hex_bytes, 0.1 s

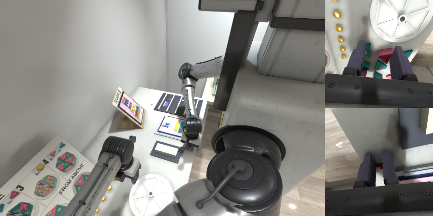R 127 754 510, 1 100 0, -91 0 42, 15. L -147 579 271, 0 100 0, 94 0 -34, 44. Base. Camera 763, -2 67 74, 100 4 0

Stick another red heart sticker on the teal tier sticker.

8007FF7C0800800800FFF800800800800800800871800800800
